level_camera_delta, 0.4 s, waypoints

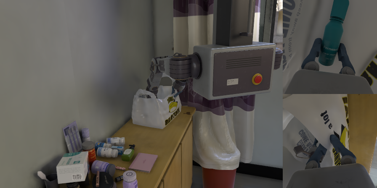R 194 487 1551, -38 90 21, 80 43 -43, 0. L 43 586 1545, -1 92 40, 92 16 -34, 38. Base. Camera 639, -2 29 96, 100 5 0

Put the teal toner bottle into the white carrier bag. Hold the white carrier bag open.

R500500500499501500500 L496529500501500501490 B500500500
